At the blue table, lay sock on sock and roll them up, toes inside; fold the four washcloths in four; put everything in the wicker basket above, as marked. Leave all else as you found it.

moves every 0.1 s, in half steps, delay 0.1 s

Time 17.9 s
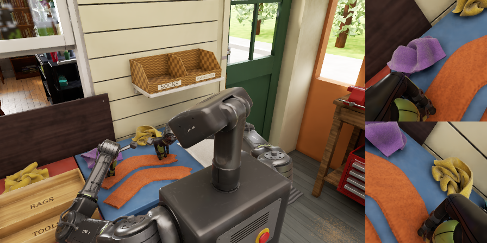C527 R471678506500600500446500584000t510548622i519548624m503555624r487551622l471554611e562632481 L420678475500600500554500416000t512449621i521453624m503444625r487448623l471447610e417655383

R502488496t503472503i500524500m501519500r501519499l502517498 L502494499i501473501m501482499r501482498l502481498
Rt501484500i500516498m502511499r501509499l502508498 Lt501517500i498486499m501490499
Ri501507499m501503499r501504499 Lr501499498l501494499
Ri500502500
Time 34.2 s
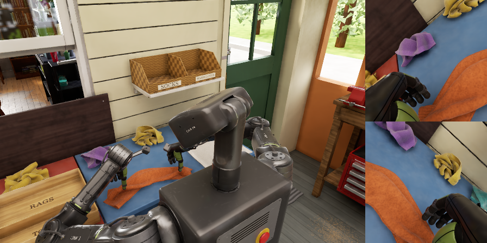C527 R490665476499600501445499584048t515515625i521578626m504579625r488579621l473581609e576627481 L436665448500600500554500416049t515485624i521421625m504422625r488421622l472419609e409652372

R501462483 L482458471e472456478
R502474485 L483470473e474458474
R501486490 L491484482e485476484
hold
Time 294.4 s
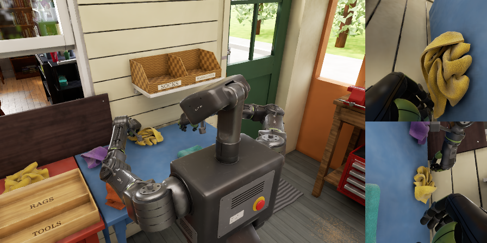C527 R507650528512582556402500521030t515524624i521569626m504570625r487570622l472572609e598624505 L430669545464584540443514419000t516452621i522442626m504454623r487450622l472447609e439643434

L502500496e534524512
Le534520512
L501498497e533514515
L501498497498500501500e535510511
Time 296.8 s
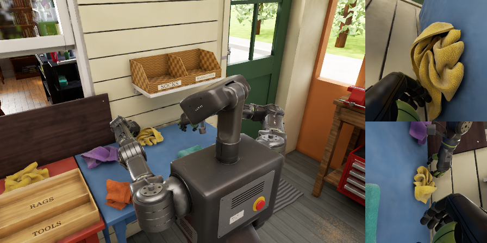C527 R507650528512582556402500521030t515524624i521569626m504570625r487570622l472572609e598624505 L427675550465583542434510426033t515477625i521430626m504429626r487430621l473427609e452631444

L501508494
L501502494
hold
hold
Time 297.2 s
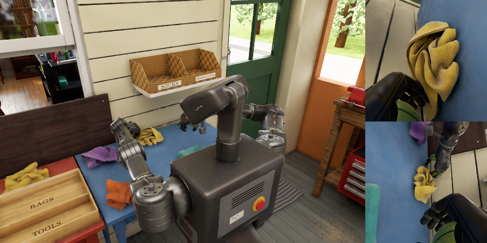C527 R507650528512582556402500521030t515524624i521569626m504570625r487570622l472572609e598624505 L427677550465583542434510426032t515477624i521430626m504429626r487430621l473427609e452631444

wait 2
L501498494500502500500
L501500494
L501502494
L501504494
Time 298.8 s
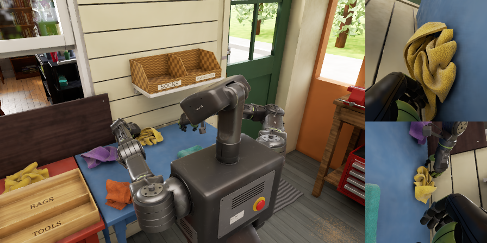C527 R507650528512582556402500521030t515524624i521569626m504570625r487570622l472572609e598624505 L427678550465583543433510426026t514474624i521432626m504433626r487433621l472430609e451629444

Lt500495500i501507500m500505500r500505500l500506500
Lt500496500i501507500m500506500r500505500l500506500
Lt500496500i501508499m500506500r500505500l500506500
L500508493t500495500i500503499m500506500r500505500l500506500
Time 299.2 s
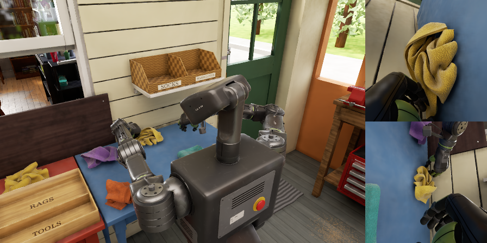C527 R507650528512582556402500521030t515524624i521569626m504570625r487570622l472572609e598624505 L427677550465583543433511426014t515468624i521437627m504441626r487440621l472438610e451629444

Lt500495500m500506500r500505500l500506500
Lt500495500m500506500r500505500l500506500
Lt500495500m500506500r500505500l500506500
Lt500495500m500506500r500505500l500506500
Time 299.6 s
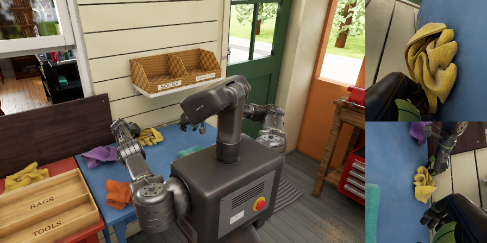C527 R507650528512582556402500521030t515524624i521569626m504570625r487570622l472572609e598624505 L427678550465583543433511426004t515463625i521439626m504447626r487445622l472445610e451629444

Lt500494500m500504499r500505500
Lt500494500r500505500
L500508493t500494499
Lt501489495i500507498m500504498r500501500
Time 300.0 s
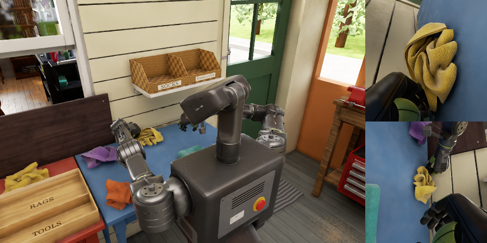C527 R507650528512582556402500521030t515524624i521569626m504570625r487570622l472572609e598624505 L427678550465583543433511426000t515458625i521439626m504452626r487452622l472451610e451629444

Lt502476490i500514496m501508496
Lt504468484i499520493m501511494
Lt503469485
hold
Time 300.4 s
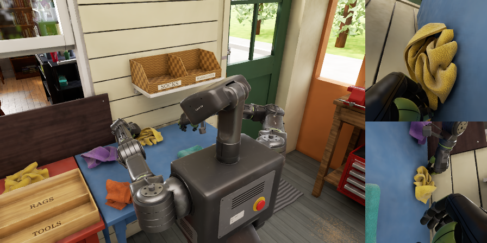C527 R507650528512582556402500521030t515524624i521569626m504570625r487570622l472572609e598624505 L427678550465583543433511426000t516454624i520439626m505454625r487453622l472451610e451629444

hold
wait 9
L496500493e505518497
L497492492500498500500e511542498
L498482489499494498500e510550494
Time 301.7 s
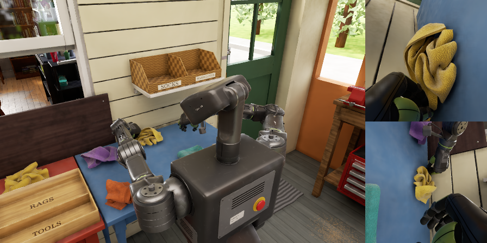C527 R507650528512582556402500521030t515524624i521569626m504570625r487570622l472572609e598624505 L427678550465583543433510426000t516453624i520439626m506454625r487453622l472451610e452631444

L500472486499494498500e506544491
L500468481501492497500e502544489
L502468480502492496500e499538487
L502478480502492496500e496532486
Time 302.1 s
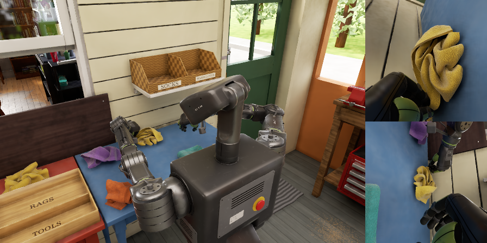C527 R507650528512582556402500521030t515524624i521569626m504570625r487570622l472572609e598624505 L427673548465584541437511423000t516454624i520439626m506454625r487453622l472451610e453642442

L501484483e496522490
L501492490502498499500e497512495
hold
hold
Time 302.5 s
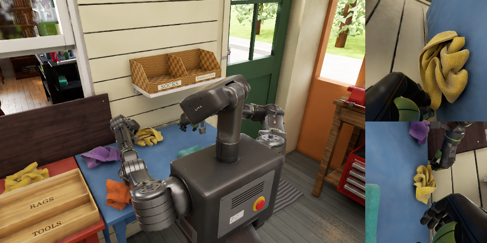C527 R507650528512582556402500521030t515524624i521569626m504570625r487570622l472572609e598624505 L428670545465584541440513421000t516454624i520439626m506454625r487453622l472451610e453648439

hold
hold
L498496497e480494494
Le466492488
Le466490488
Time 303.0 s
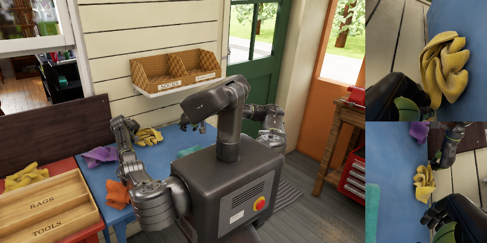C527 R507650528512582556402500521030t515524624i521569626m504570625r487570622l472572609e598624505 L428669545465584541440513421000t516454624i520439626m506454625r487453622l472451610e451647439

Le469488489
Le470486491
R501498497 L498496497e472484489
L498494497500498500500e473480491
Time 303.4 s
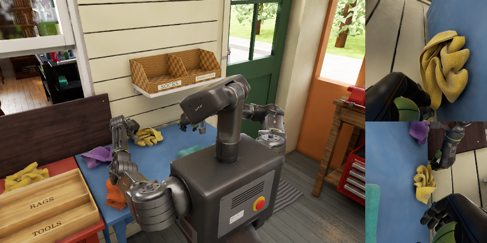C527 R507650528512582556402500521030t515524624i521569626m504570625r487570622l472572609e598624505 L428670545465584541440513421000t516454624i520439626m506454625r487453622l472451610e444645436

Le474476493
L499496498502500499500e477476493
Le480476494
Le480472494
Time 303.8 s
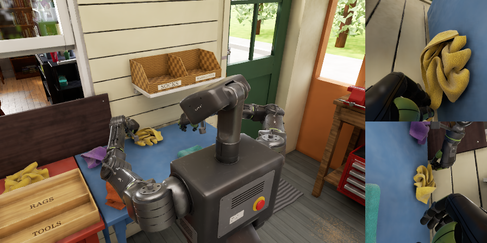C527 R507650528512582556402500521030t515524624i521569626m504570625r487570622l472572609e598624505 L428670545465584541440513421000t516454624i520439626m506454625r487453622l472451610e438641434

L500496496e482474495
Le485474495
Le487470499
L499496498e492468498
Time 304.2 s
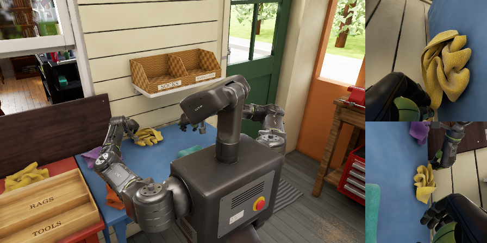C527 R507650528512582556402500521030t515524624i521569626m504570625r487570622l472572609e598624505 L428670545465584541440513421000t516454624i520439626m506454625r487453622l472451610e433633432

Le494470499
Le496468500
L501496497e498468501
L501494497e500476500
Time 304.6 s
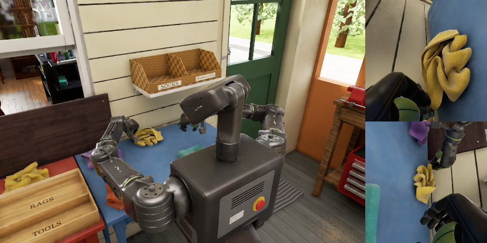C527 R507650528512582556402500521030t515524624i521569626m504570625r487570622l472572609e599624505 L428670545465584541440513421000t516454624i520439626m506454625r487453622l472451610e431626432

Le502494499
hold
hold
hold
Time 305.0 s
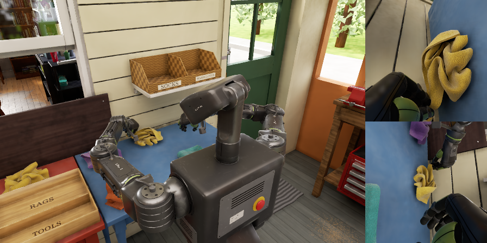C527 R507650528512582556402500521030t515524624i521569626m504570625r487570622l472572609e599624505 L428670545465584541440513421000t516454624i520439626m506454625r487453622l472451610e431625432

B497500500
B486500500
B471501499
B459502499
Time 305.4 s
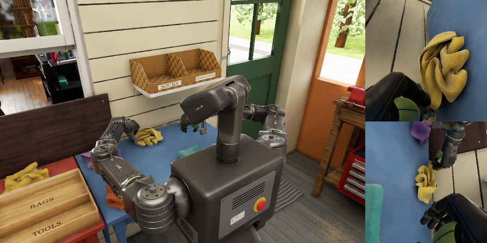C527 R509651524512583555402500521030t515524624i521569626m504570625r487570622l472572609e602624500 L431671541465585540440513421000t516454624i520439626m506454625r487453622l472451610e434625427

B455502499
B460501499
L497504502500500500500 B474501499
hold
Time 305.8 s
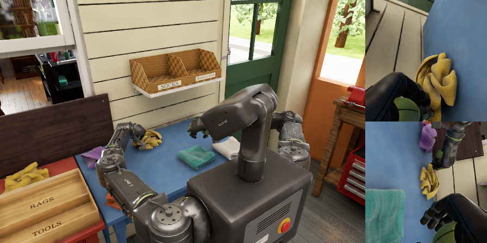C527 R520649507511582556402499521030t515524624i521569626m504570625r487570622l472572609e611624485 L441668524465584542440514421000t516454624i520439626m506454625r487453622l472451610e443625413

L494510509
hold
hold
hold
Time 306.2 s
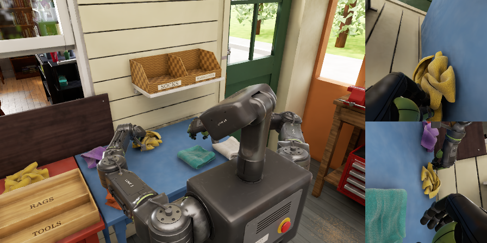C527 R518651509512582555402500521030t515524624i521569626m504570625r487570622l472572609e610624485 L439671527465584541440513421000t516454624i520439626m506454625r487453622l472451610e443625414

hold
hold
hold
hold
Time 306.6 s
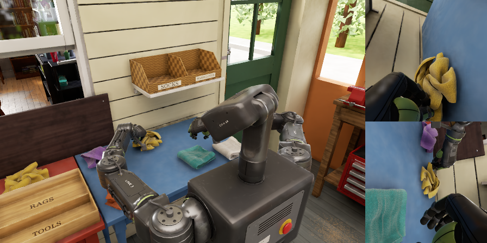C527 R519650508512582556402500521030t515524624i521569626m504570625r487570622l472572609e610624485 L440670526465584541440513421000t516454624i520439626m506454625r487453622l472451610e443625413

hold
hold
L500492493502498499500
L501488490501496497500
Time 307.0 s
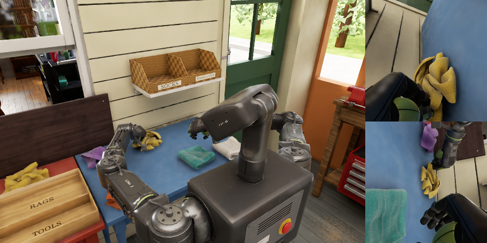C527 R519650508512582556402500521030t515524624i521569626m504570625r487570622l472572609e610624485 L440669526465584541440514421000t516454624i520439626m506454625r487453622l472451610e442625413

L501480487502492496500
L504472483503490493500
L506466480502486492500
L505458475504482491500
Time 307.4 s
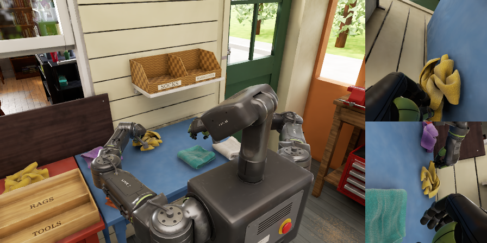C527 R519650508512582556402500521030t515524624i521569626m504570625r487570622l472572609e610624485 L441664523466585539447517417000t516454624i520439626m506454625r487453622l472451610e438621410

L508452471504480488500
L507446467505478485500
L509442466506476484500
L510444463508474486500e479464471
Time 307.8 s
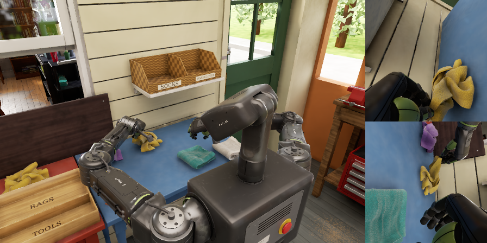C527 R519650508512582556402500521030t515524624i521569626m504570625r487570622l472572609e610624485 L442655517467587538461524411000t516453624i520439626m506454625r487453622l472451610e433615405

L510444463508474486500e482466471
L509444461506476484500
L509444461508476483500
L509446461509474485500
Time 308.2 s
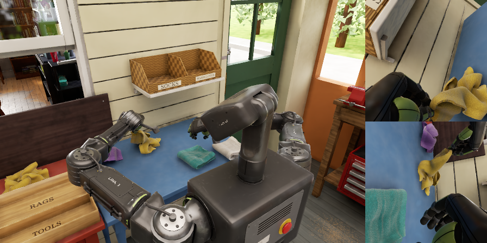C527 R519650508512582556402500521030t515524624i521569626m504570625r487570622l472572609e610624485 L445642509470588537484533407000t516453624i520439626m506454625r487453622l472451610e428607396

L507446462508474486500
L508444464508476486500
L509444466508476486500
L507442467508476486500e500472488
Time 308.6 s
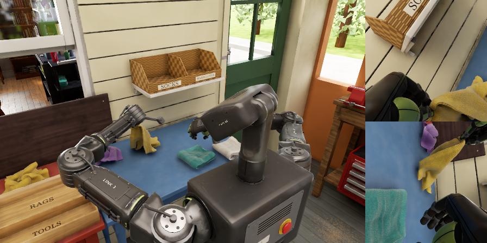C527 R519650508512582556402500521030t515524624i521569626m504570625r487570622l472572609e610624485 L446632502472589537503539408000t516453624i520439626m506454625r487453622l472451610e426604393

L508442469509478487500e501468487
L509440470510480489500
L511440472509480492500
L509440473509480492500
